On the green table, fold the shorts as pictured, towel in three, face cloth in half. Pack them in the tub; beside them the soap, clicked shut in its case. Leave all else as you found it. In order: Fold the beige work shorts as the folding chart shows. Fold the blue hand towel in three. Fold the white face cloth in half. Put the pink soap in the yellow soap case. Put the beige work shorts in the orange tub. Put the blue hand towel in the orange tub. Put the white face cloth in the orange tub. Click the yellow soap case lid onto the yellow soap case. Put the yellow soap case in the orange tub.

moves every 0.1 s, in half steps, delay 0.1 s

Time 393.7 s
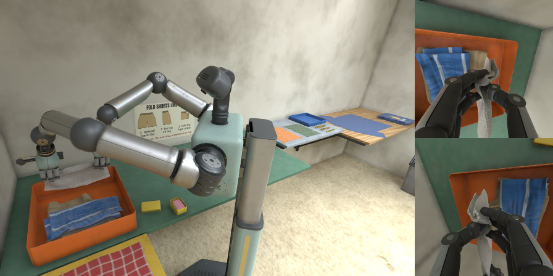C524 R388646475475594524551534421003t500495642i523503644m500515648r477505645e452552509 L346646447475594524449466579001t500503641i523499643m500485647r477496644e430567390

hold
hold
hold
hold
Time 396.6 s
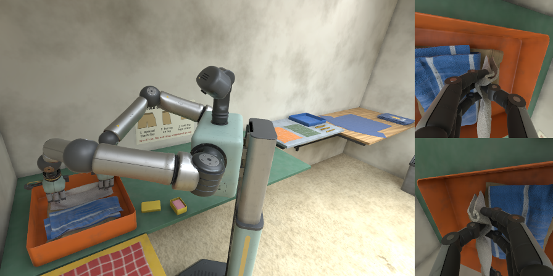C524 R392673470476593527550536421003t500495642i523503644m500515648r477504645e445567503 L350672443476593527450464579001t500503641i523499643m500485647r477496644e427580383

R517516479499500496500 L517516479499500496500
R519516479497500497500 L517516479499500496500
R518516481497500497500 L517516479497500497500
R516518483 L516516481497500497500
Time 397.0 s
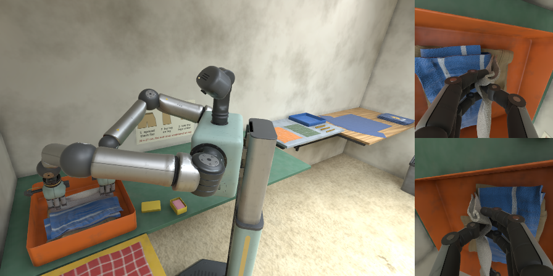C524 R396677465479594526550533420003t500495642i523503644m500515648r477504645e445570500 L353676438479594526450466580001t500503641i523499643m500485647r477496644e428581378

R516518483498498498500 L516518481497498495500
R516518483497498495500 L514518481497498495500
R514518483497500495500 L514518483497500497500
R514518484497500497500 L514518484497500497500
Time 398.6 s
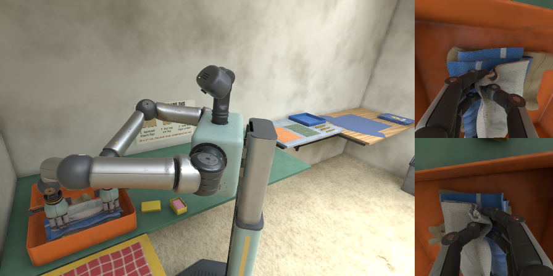C524 R404690451489598518553521418003t500496642i523503644m500516648r477504645e443580494 L363689424488598517446479582001t500503641i523499643m500485648r477496644e428587373

hold
hold
hold
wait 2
R504498499497498497500t500514492i500495498m500482493r500493497 L504498499498500498500t500487493i500503499m500517494r500506498
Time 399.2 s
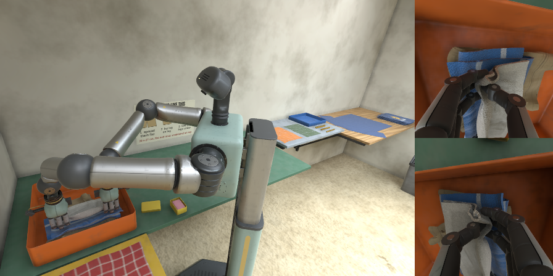C524 R405690451489598518553521418003t500496642i523503644m500516648r477504645e443581494 L362689424488598517447479582001t500503641i523499643m500485648r477496644e428586373

R505498497493498496500t500507496i500499500m500486495r500498499 L505498497495500497500t500494497i500499500m500513495r500501499
R507498497491500496500t500494501i500508502m500495498r500507501 L505496495493500496500t500507502i500490502m500504498r500493501
R509498496493500494500t500492503i500507502r500507501 L507496495491500494500t500509504i500490503m500504499r500493502
R510498492493500494500t500487503i500511502m500499498r500510501 L508498491491500494500t500514504i500487503m500501499r500490502
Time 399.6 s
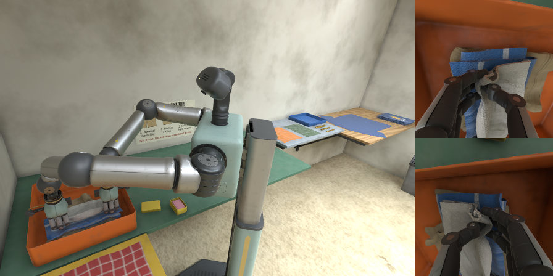C524 R405690451491599513554516417004t500495642i523505645m500516648r477506645e443581497 L363689423491599514446483583002t500504641i523497644m500485648r477494645e428586375

R508498490491500494500t500491503m500497498r500505501 L510498492491500494500m500503499r500494502
R508498491489500494500t500489502i500506501m500502499r500506501 L508496490491500494500t500513502i500493501m500498499r500494501
R508496493489500494500t500494501i500502500m500502500r500502500e497502514 L510496492489500494500t500503500i500499500m500499499r500499500
R510496492489500494500t500495500i500504500m500505500r500505500e497500514 L510496490487500493500t500503500i500497500m500496500r500497500e496514530
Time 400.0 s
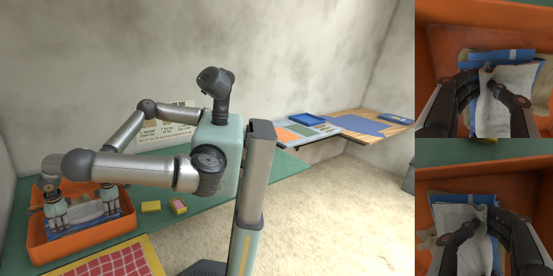C524 R407690448495600507555509417013t500483645i523515647m500513646r477514646e442582500 L364689421495600508446491583012t500517645i523485647m500487647r477486647e427585379

R511496488487500493500t500500499i500502500m500503500r500502500 L513496488487500493500t500499500i500499500e494520527
R514496484489500494500t500498499i500505500m500505500r500505500 L516496485489500494500t500503500i500495500m500494501r500495500e497510524
R514492483491500494500t500495499i500507500m500507500r500507500 L514492484491500494500t500506500i500493500m500492500r500492500
R516494483t500490500i500510500m500510500r500510500 L516492483t500510500i500490500m500490500r500490500
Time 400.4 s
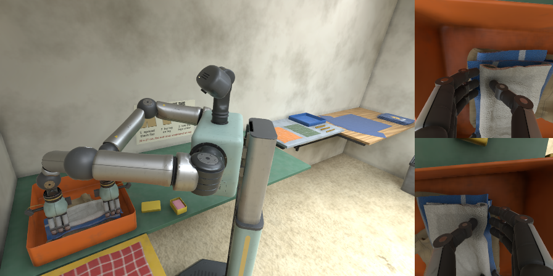C524 R408690445500600499555499416021t500479645i523518647m500518646r477518646e442581503 L366689418500600499445501584019t500519645i523483647m500483647r477483647e426586384

R514492483497500497500t500489500 L516492483497500497500i500492500m500492500r500491500
R514490483t500490500 L514490483
R513486486498500500500t500494500i500501500m500501500r500501500 L511484486498500500500t500500499i500501500m500501500r500501500
R510478492500500502500t500498500i500502500m500503500r500502500 L510478490500500502500t500502500i500498500m500498500r500499500
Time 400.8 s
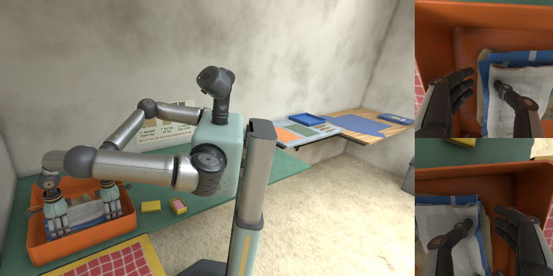C524 R411688441503600496555495417040t500469645i523527647m500527646r477527646e442582503 L369687414503600496445505584037t500528645i523473647m500474647r477473647e427585382

R507470497503500503500i500503500m500504500r500503500 L507470495503500503500i500499500m500499500
R501460504505500503500 L502460502505500503500t500505500i500495500m500495500r500495500
R496452511507500506500i500503500m500503500r500503500 L496450511507500504500t500501500i500499500m500499500r500499500
R489442522509500506500t500499500i500503500m500503500r500503500 L491442523509500506500t500504500i500497500m500496500r500497500
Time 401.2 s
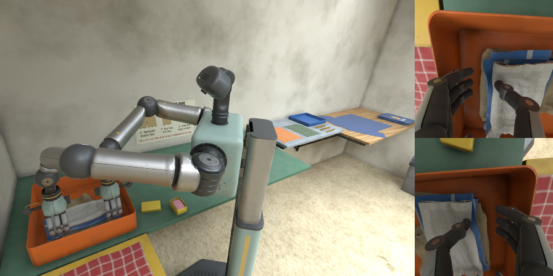C524 R412682440501600498555498416046t500467645i523530647m500530646r477530646e442578502 L370681412501600498445502584040t500529645i523472647m500472647r477472647e428581377

R485438530511500506500 L485436530510500508500t500501500i500499500m500499500r500499500
R482436537511500506500t500497500i500504500m500504500r500504500 L480436535511500506500t500505500i500496500m500496500r500496500
R482444537511500506500t500497500e515456497 L480444537511500506500t500505500i500495500m500495500r500495500
R487466524507500506500e509474494 L489466524
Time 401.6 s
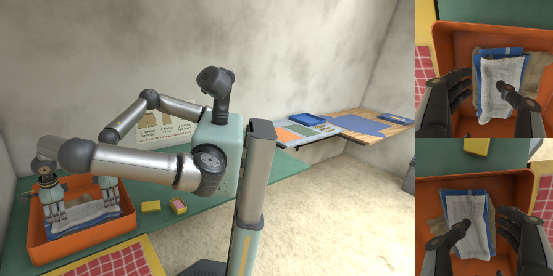C524 R408669446496600505555507417049t500466645i523533647m500533646r477532646e445569502 L366668418496600506446493584045t500532645i523470647m500469647r477469647e429575375

Re503494495
hold
hold
R503498503 B499500500
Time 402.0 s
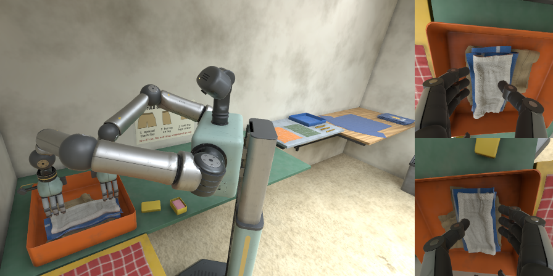C524 R406665449494599508555510417053t500464645i523535647m500535646r477535646e446565502 L364664421494599509446490583053t500536645i523466647m500465647r477465647e430573376

B492500500
B479500500
B464500500
B452500500
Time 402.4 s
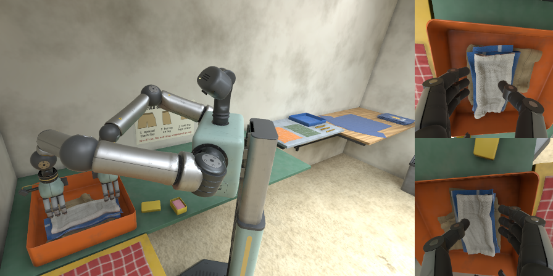C524 R409666449494599508555510417053t500464645i523535647m500535646r477535646e450565502 L367665421495600509446490583053t500536645i523465647m500465647r477465647e434573375

B445500499
L506496501 B441500499
B443500500
B449500500
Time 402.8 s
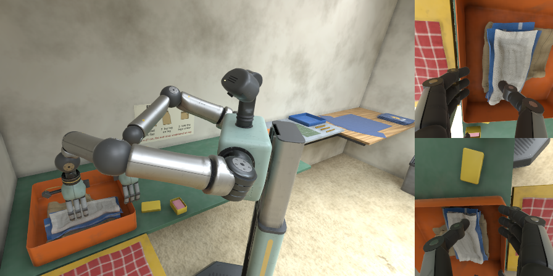C524 R434665445494599509555511417053t500464645i523535647m500535646r477535646e473564499 L391663418494599509446489583053t500536645i523465647m500465647r477465647e456573372

B459500500
B472500500
B487500500
hold
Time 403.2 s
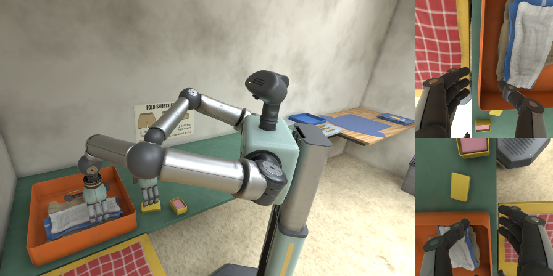C524 R452665443494599509555511417054t500464645i523535647m500535646r477535646e491565496 L410664415494599509446489583053t500536645i523465647m500465647r477465647e474574371

hold
hold
hold
hold
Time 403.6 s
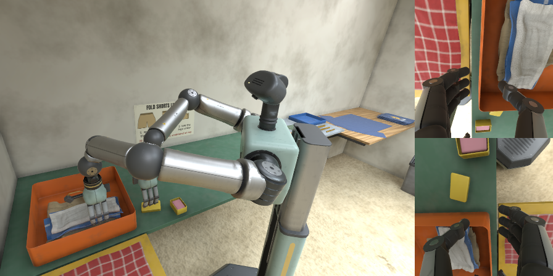C524 R451666443494599508555510417054t500464645i523535647m500535646r477535646e492565496 L409665416495600509446490583053t500536645i523465647m500465647r477465647e475574371

hold
hold
hold
hold
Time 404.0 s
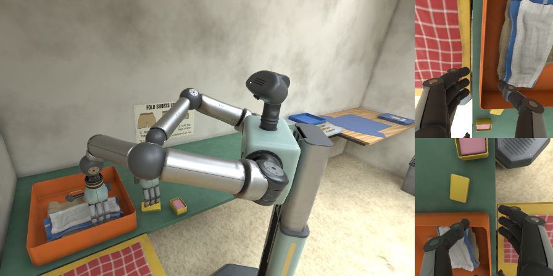C524 R452665443494599509555511417054t500464645i523535647m500535646r477535646e492565496 L410664415494599509446490583053t500536645i523465647m500465647r477465647e475573370

hold
hold
hold
hold
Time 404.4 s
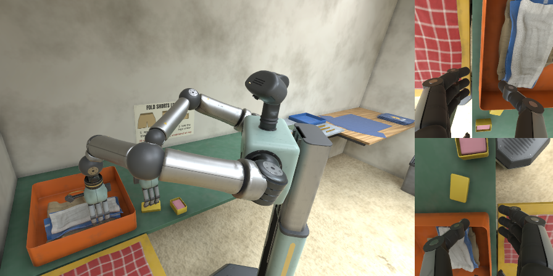C524 R452665443494599508555510417054t500464645i523535647m500535646r477535646e492565496 L410664415494599509446490583053t500536645i523465647m500465647r477465647e475573370

hold
R501500504
R502502519498504500500t500498500i500502500m500502500r500502500
R500504537498510498500
R498508549497514497500t500495500i500504500m500504500r500504500
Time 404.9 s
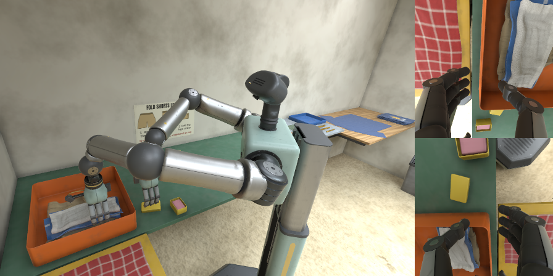C524 R452666444494599508554510416054t500464645i523535647m500535646r477535646e492565498 L410664415494599509446490583053t500536645i523465647m500465647r477465647e475573370

R497514553497514497500t500498500i500501500m500501500r500501500
R497518553495516497500t500495500i500504500m500504500r500504500
R497520553494516499500t500498500i500502500m500501500r500502500
R495522550496516499500t500495500i500505500m500505500r500505500
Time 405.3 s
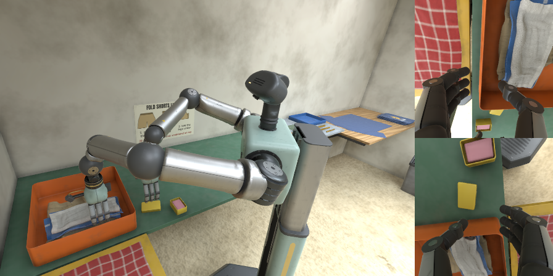C524 R451669455497600506544506411060t500461645i523537647m500538646r477537646e491567508 L410664416494599509446490583053t500536645i523465647m500465647r477465647e475573370

R496526546496514499500t500499500i500501500m500501500r500502500
R495530542496514499500t500496500i500504500m500504500r500504500
R496530538496512499500t500499500i500501500m500501500r500501500
R495532532496512499500t500495500i500505500m500505500r500504500
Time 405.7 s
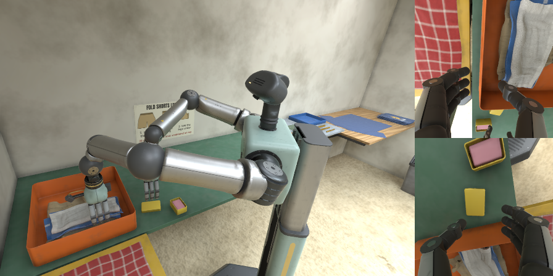C524 R449676466499600503533503406066t500457645i523541647m500541646r477541646e491573520 L410664416494599509446490583053t500536645i523465647m500465647r477465647e475573370

R497532524496510499500t500498500i500501500m500501500r500501500e497520512
R498530518498506500500t500495500i500504500m500504500r500504500
R499526512498504500500t500499500i500501500m500501500r500501500
R500526510498504500500t500496500i500504500m500504500r500505500
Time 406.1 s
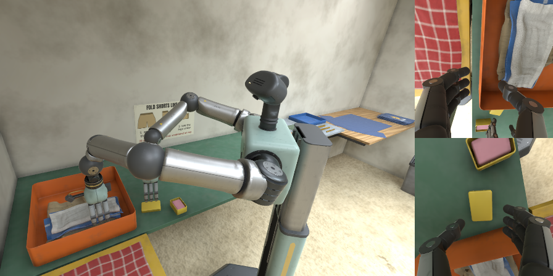C524 R448682470500600501527501404071t500455645i523544647m500544646r477543646e491576522 L410664416494599509446490583053t500536645i523465647m500465647r477465647e475573370

R501522506t500499500i500501500m500501500r500502500
R502518502500502500500t500495500i500505500m500504500r500505500
R502514500t500495500i500505500m500505500r500505500
R502508500t500495500
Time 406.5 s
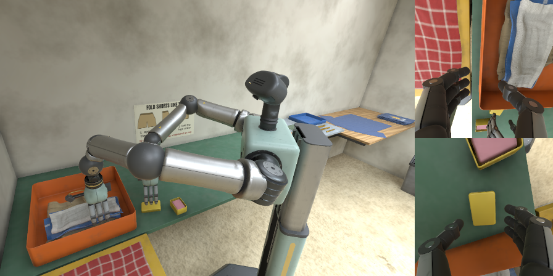C524 R448687472500600500525500403076t500452645i523546647m500546646r477547646e490580523 L410664416494599509446490583053t500536645i523465647m500465647r477465647e475573370

hold
Rr500501500
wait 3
R502498500
R500498500
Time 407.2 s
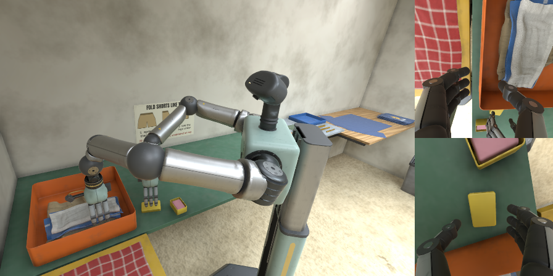C524 R448688472500600500525500403085t500448645i523551647m500551646r477551647e490580523 L410664416494599509446490583053t500536645i523465647m500465647r477465647e475573370

hold
hold
hold
R504504501t500501500r500499500
R502512500t500502500i500499500m500498500r500498500
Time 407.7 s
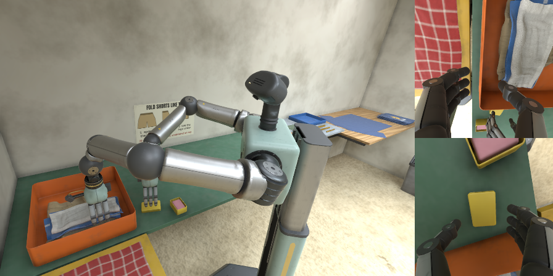C524 R448688471500600500525500403085t500448645i523551647m500551646r477551647e490580522 L410664416494599509446490583053t500536645i523465647m500465647r477465647e475573370

R502520500t500504500
R500526500t500508500i500497500m500496500r500497500
R500530500498498500500t500502500m500498500
R502534500t500503500m500497500r500497500
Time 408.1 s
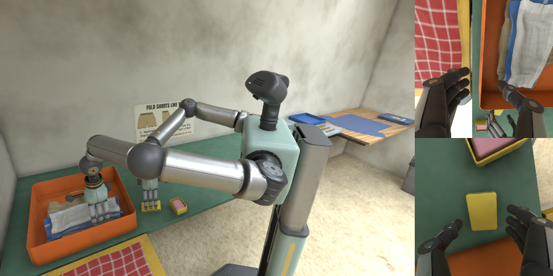C524 R447694471500600500525500403079t500452645i523549647m500548646r477549647e489583522 L410664416494599509446490583053t500536645i523465647m500465647r477465647e475573370

R502532500t500510500i500494500m500493500r500493500
R502528500t500499500i500498500m500498500r500498500
R502522498500500502500t500501500i500498500m500498500r500498500
R502514498t500495500i500501500m500502500r500502500
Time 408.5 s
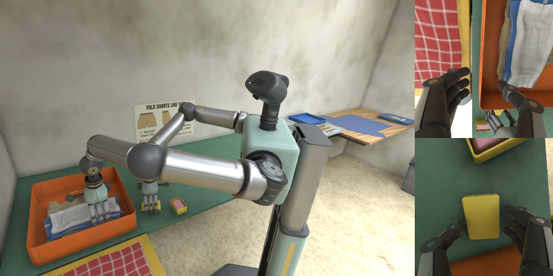C524 R447701471501600499526499403071t500456645i523545647m500544646r477544647e488588521 L410664416494599509446490583053t500536645i523465647m500465647r477465647e475573370

R504506501t500497500
hold
hold
hold
Rt500503500i500497500m500496500r500496500
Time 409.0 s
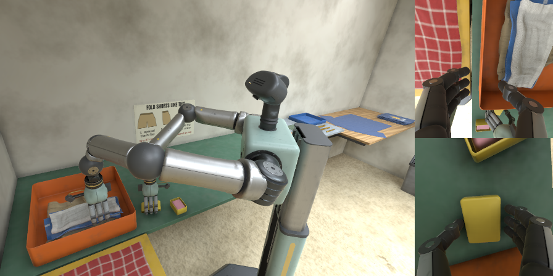C524 R448702471500600499526499403075t500453645i523546647m500545646r477546647e488590521 L410664416494599509446490583053t500536645i523465647m500465647r477465647e475573370

Rt500505500i500495500m500494500r500495500
Rr500495500
Rt500504500i500495500m500495500r500495500
Rt500504500i500495500m500496500r500495500
Rt500504500i500495500
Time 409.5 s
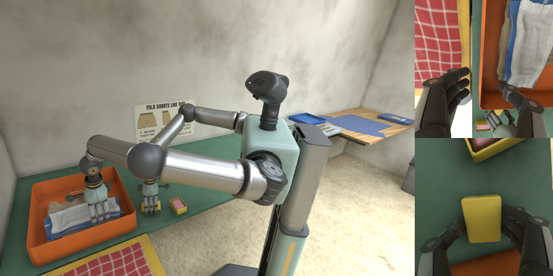C524 R448702471500600499526499403066t500457645i523541647m500540646r477541647e488590521 L410664416494599509446490583053t500536645i523465647m500465647r477465647e475573370

Rt500501500i500500499m500499500r500499500
Rt500509499i500497500m500496500r500496500
Rt500518497i500493499m500492499r500492499
Rt500523496i500489499m500488499r500489499
hold
Ri500487498m500486498r500487498
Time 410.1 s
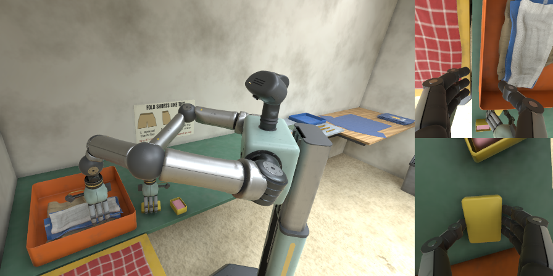C524 R448702471500600499526499403061t500460645i523538646m500538646r477538646e488590521 L410664416494599509446490583053t500536645i523465647m500465647r477465647e475573370

Rt500520496i500488498m500487498r500488498
Rt500518497i500489499m500488499
Rt500517497i500490499m500489499r500490499
Rm500490499
Rt500516498i500491499r500491499
R502494500
R502488500500502500500
R504482501500504500500
R506478501500506500500
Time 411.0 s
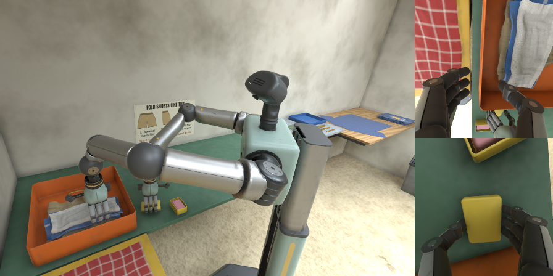C524 R448701471500600499525499403061t500459645i523538647m500538646r477538647e488589521 L410664416494599509446490583053t500536645i523465647m500465647r477465647e475573370

R508476502500508500500
R509474504500508500500e502484500
R511474504500512500500
R514472503500514500500
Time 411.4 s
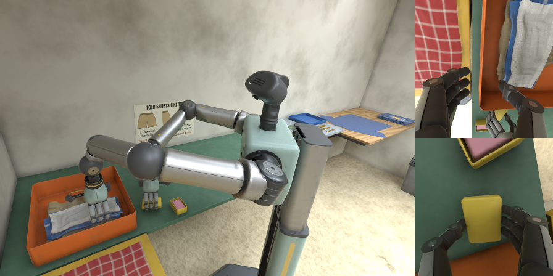C524 R449696471500600499519499402061t500459645i523538647m500538646r477538647e489586522 L410664416494599509446490583053t500536645i523465647m500465647r477465647e475573370

R518474504500518500500
R522472505500520500500
R525474505500522500500
R526474503500526500500
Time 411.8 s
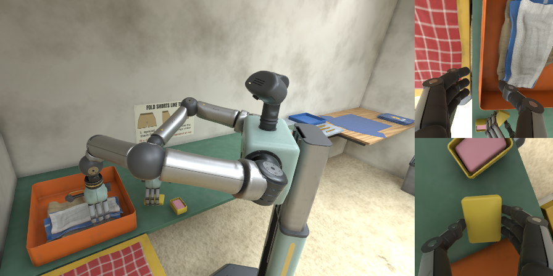C524 R453690472500600499505499400061t500459645i523538647m500538646r477538647e490583526 L410664416494599509446490583053t500536645i523465647m500465647r477465647e475573370

R529476506500530500500
R531478507500530500500
R535478508500532500500
R536480506498534500500
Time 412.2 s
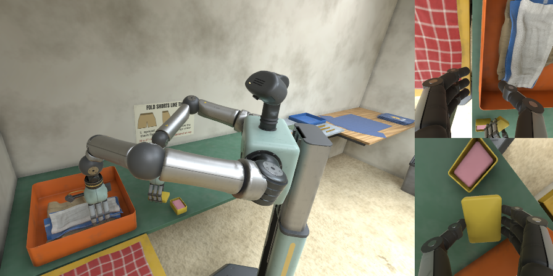C524 R459685473500600499483499401061t500459645i523538647m500538646r477538647e492582531 L410664416494599509446490583053t500536645i523465647m500465647r477465647e475573370

R536484506500534500500e508494520
R538486504500536498500e507492516
R538488504500536498500
R538492504500534500500
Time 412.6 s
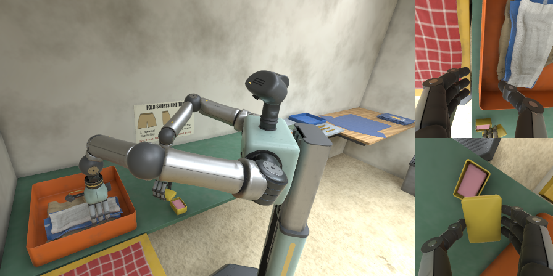C524 R466682474500600499457499409061t500459645i523538647m500538646r477538647e494580536 L410664416494599509446490583053t500536645i523465647m500465647r477465647e475573370

R536494504500532500500e505500513
R534494503500530500500e505486505
R532496503500528500500e505484505
R531500500500526500500e503496505
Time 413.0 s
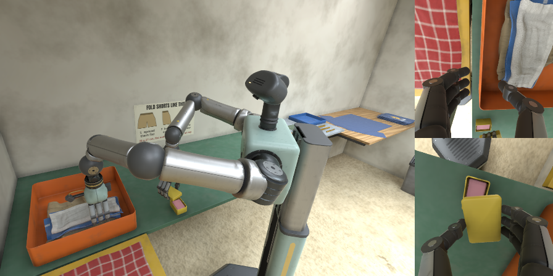C524 R474681475499600500437499422061t500459645i523538647m500538646r477538647e495579539 L410664416494599509446490583053t500536645i523465647m500465647r477465647e475573370

R526502502500524500500e501504504
R524502501500522500500
R522504501498520500500
R520504500498516500500
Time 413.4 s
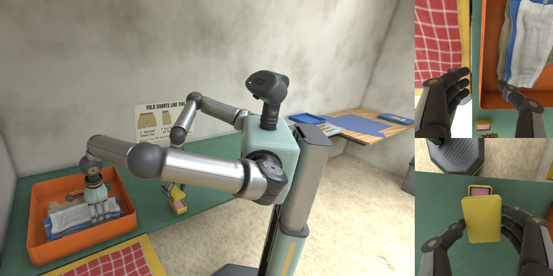C524 R479681475499600500424499435061t500459645i523538647m500538646r477538647e496579540 L410664416494599509446490583053t500536645i523465647m500465647r477465647e475573370

R518504500500514500500
R517504497500512500500
R511504496500508500500
hold
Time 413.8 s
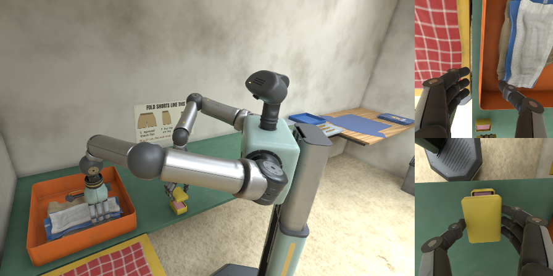C524 R482683475499600499418499443061t500459645i523538647m500538646r477538647e496580541 L410664416494599509446490583053t500536645i523465647m500465647r477465647e475573370

hold
R502498500
hold
R502500500
R502504498
R502510498
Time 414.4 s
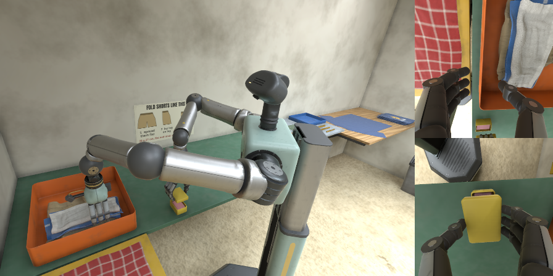C524 R482683475499600499418499443061t500459645i523538647m500538646r477538647e496581541 L410664416494599509446490583053t500536645i523465647m500465647r477465647e475573370

R503516497
R503520497
R503522497
R502522498
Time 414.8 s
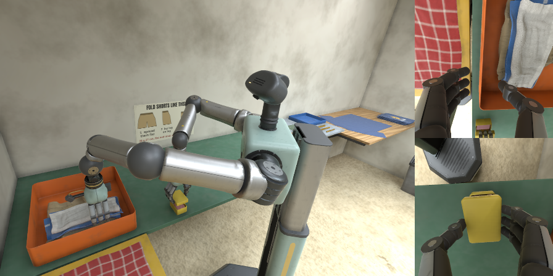C524 R482687474499600499418499443061t500459645i523538647m500538646r477538647e495583540 L410664416494599509446490583053t500536645i523465647m500465647r477465647e475573370

R502522498
R502520498
R502514498
R502506498
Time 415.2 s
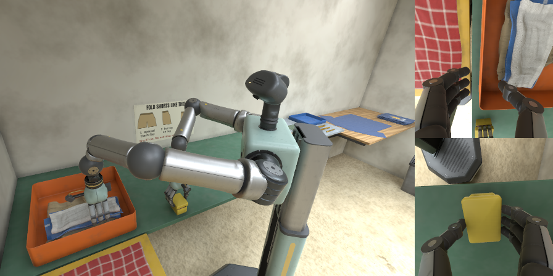C524 R482692474499600499418499443061t500459645i523538647m500538646r477538647e494587539 L410664416494599509446490583053t500536645i523465647m500465647r477465647e475573370

R502502500
hold
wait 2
R502500498
R502504498
